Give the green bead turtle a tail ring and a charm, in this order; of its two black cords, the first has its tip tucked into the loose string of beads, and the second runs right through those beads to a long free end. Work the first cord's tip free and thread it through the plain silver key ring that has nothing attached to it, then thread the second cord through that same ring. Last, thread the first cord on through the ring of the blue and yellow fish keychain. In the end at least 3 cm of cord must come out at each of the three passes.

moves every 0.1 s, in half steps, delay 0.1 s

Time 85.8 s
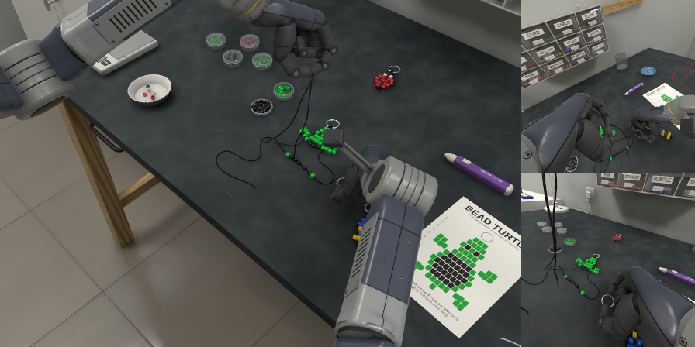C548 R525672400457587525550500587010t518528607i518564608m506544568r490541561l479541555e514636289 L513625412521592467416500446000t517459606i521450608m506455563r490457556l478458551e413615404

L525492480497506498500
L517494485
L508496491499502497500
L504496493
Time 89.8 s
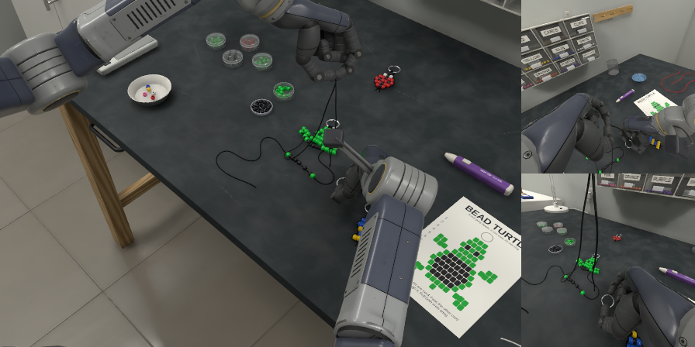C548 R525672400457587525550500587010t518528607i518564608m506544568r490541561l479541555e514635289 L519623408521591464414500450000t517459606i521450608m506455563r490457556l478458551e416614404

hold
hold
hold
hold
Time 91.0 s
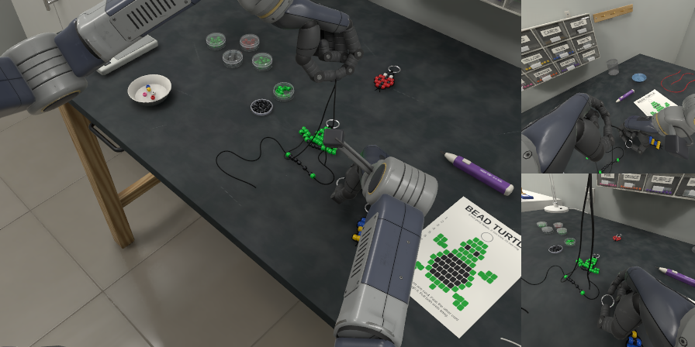C548 R525672400457587525550500587010t518528607i518564608m506544568r490541561l479541555e514635289 L519623408521591464414500450000t517459606i521450608m506455563r490457556l478458551e416614404

hold
hold
hold
hold
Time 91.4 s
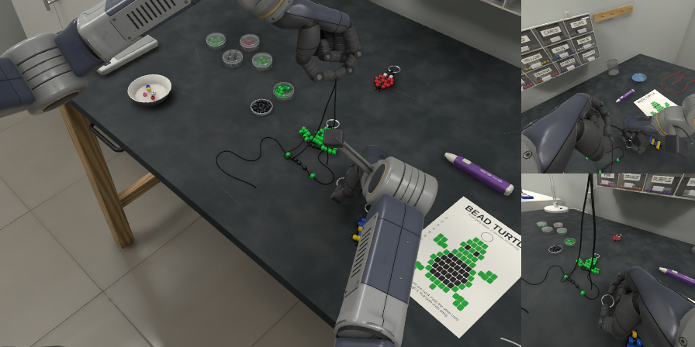C548 R525672400457587525550500587010t518528607i518564608m506544568r490541561l479541555e514635289 L519623408521591464414500450000t517459606i521450608m506455563r490457556l478458551e416614404

hold
hold
hold
hold
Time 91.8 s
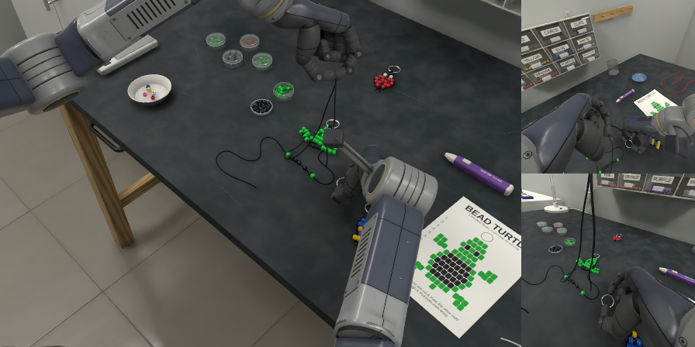C548 R525672400457587525550500587010t518528607i518564608m506544568r490541561l479541555e514635289 L519623408521591464414500450000t517459606i521450608m506455563r490457556l478458551e416614404

hold
hold
hold
hold
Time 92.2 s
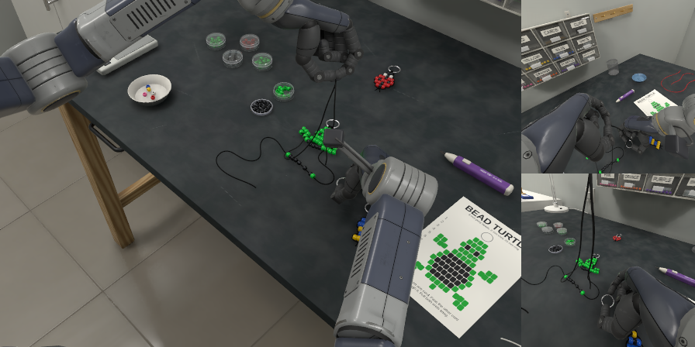C548 R525672400457587525550500587010t518528607i518564608m506544568r490541561l479541555e514635289 L519623408521591464414500450000t517459606i521450608m506455563r490457556l478458551e416614404

hold
hold
hold
hold
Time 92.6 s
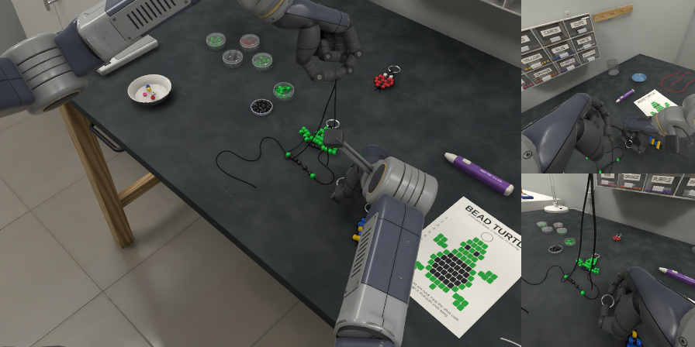C548 R525672400457587525550500587010t518528607i518564608m506544568r490541561l479541555e514635289 L519623408521591464414500450000t517459606i521450608m506455563r490457556l478458551e416614404

hold
hold
hold
hold
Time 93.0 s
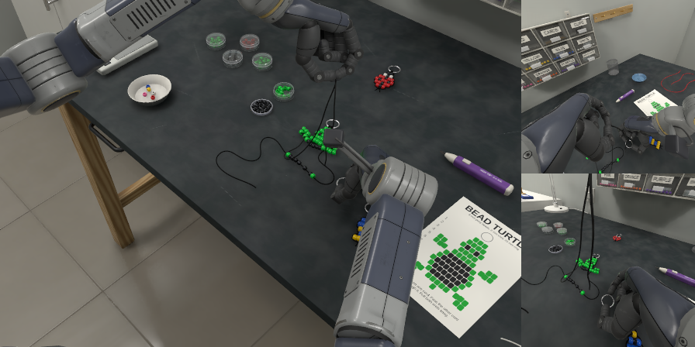C548 R525672400457587525550500587010t518528607i518564608m506544568r490541561l479541555e514635289 L519623408521591464414500450000t517459606i521450608m506455563r490457556l478458551e416614404

hold
hold
hold
R487498501 L498504499
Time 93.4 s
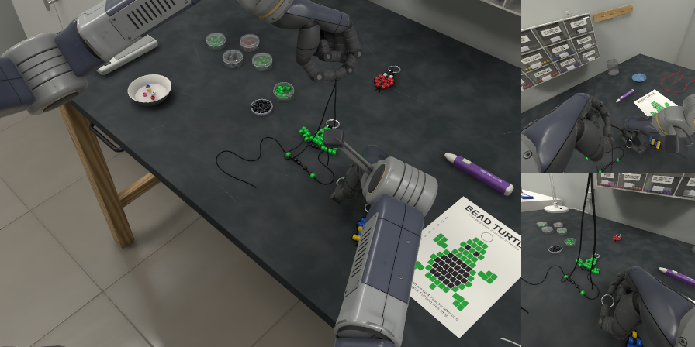C548 R525672400457587525550500587010t518528607i518564608m506544568r490541561l479541555e514635289 L519623408521591464414500450000t517459606i521450608m506455563r490457556l478458551e416614404

R478498505 L498508499
R475498505 L498510499
R476496504 L498510499
R478496505 L498510499
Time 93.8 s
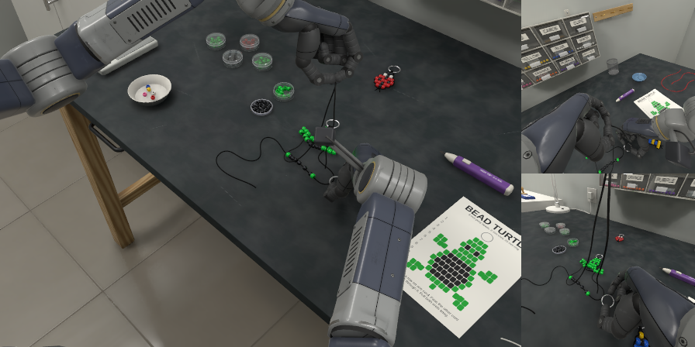C548 R520671401457587525550500587010t518528607i518564608m506544568r490541561l479541555e512636289 L519625408521591464414500450000t517459606i521450608m506455563r490457556l478458551e415615403

R481496504e504498505 L499508497
R486496503 L499508497
R493494500 L499510497
R497492498
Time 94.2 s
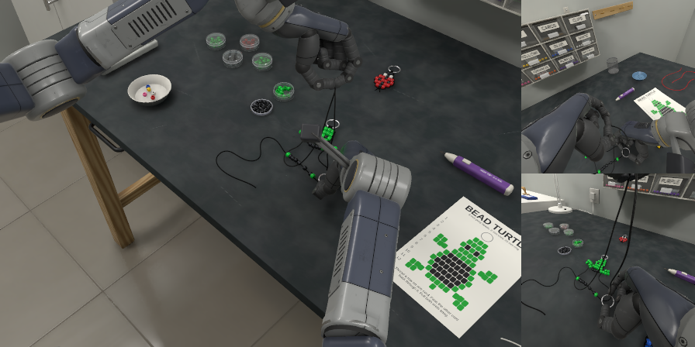C548 R517671402457587525550500587010t518528607i518564608m506544568r490541561l479541555e513636290 L519627408521591464414500450000t517459606i521450608m506455563r490457556l478458551e415616403

R498490499
R500484500
R498480499
R499480497
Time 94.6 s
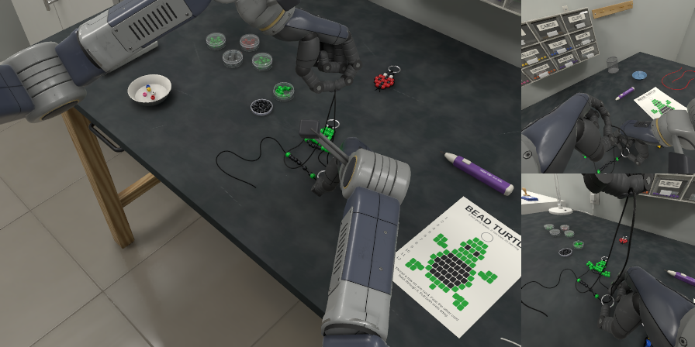C548 R517669403457587525550500587010t518528607i518564608m506544568r490541561l479541555e513636290 L519628408521591464414500450000t517459606i521450608m506455563r490457556l478458551e415616403

R499478497
R499476497
R499478497
R498486499
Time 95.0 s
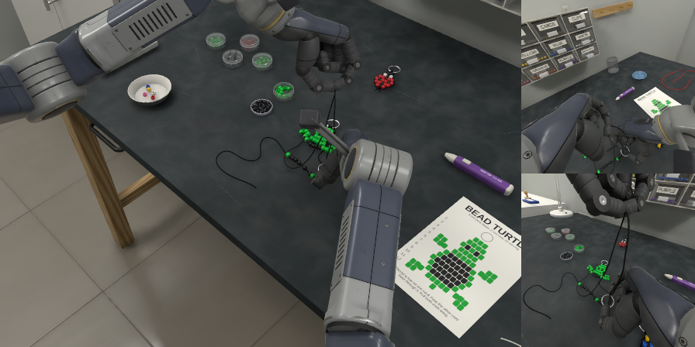C548 R517664402457587525550500587010t518528607i518564608m506544568r490541561l479541555e514635290 L519628408521591464414500450000t517459606i521450608m506455563r490457556l478458551e415616403

R498494499
hold
hold
hold
hold
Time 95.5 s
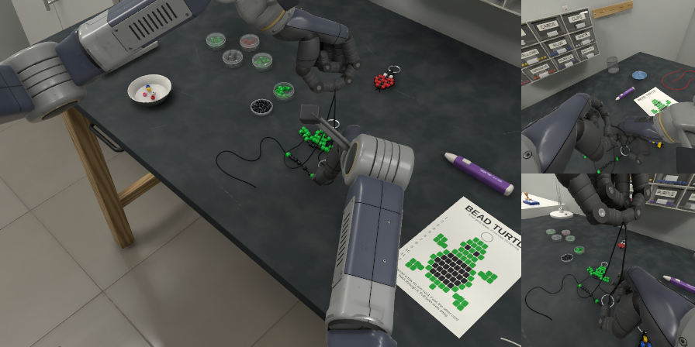C548 R517663402457587525550500587010t518528607i518564608m506544568r490541561l479541555e514635290 L519628408521591464414500450000t517459606i521450608m506455563r490457556l478458551e415616403

hold
hold
hold
hold
hold
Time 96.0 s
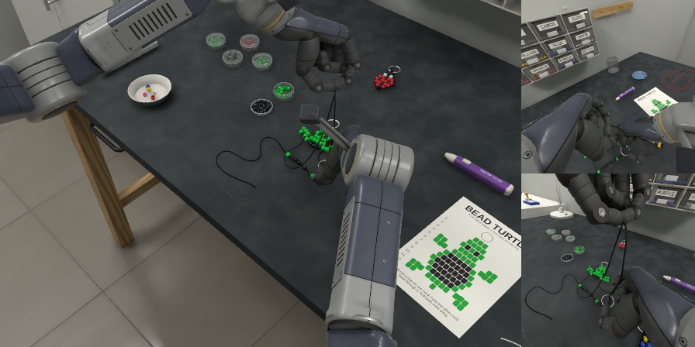C548 R517663402457587525550500587010t518528607i518564608m506544568r490541561l479541555e514635290 L519628408521591464414500450000t517459606i521450608m506455563r490457556l478458551e415616403

hold
hold
hold
hold
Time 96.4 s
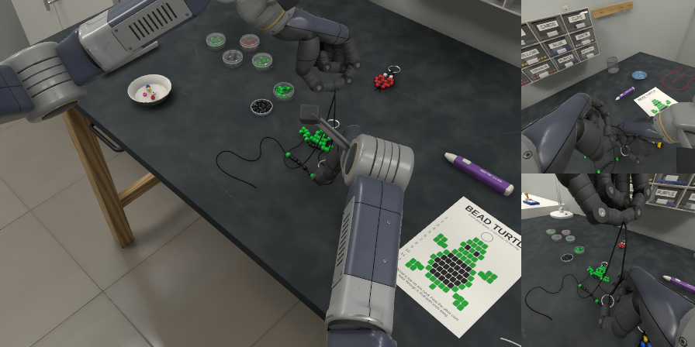C548 R517663402457587525550500587010t518528607i518564608m506544568r490541561l479541555e514635290 L519628408521591464414500450000t517459606i521450608m506455563r490457556l478458551e415616403

hold
hold
hold
hold
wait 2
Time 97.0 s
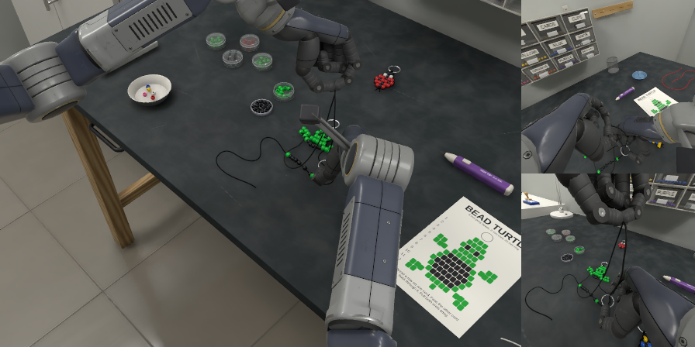C548 R517663402457587525550500587010t518528607i518564608m506544568r490541561l479541555e514635290 L519628408521591464414500450000t517459606i521450608m506455563r490457556l478458551e415616403

hold
hold
hold
hold
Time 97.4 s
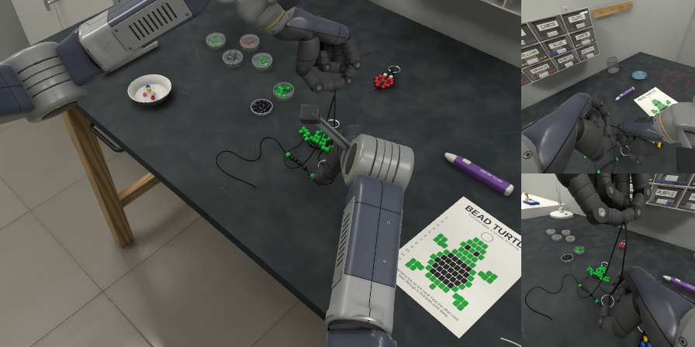C548 R517663402457587525550500587010t518528607i518564608m506544568r490541561l479541555e514635290 L519628408521591464414500450000t517459606i521450608m506455563r490457556l478458551e415616403

hold
hold
hold
hold
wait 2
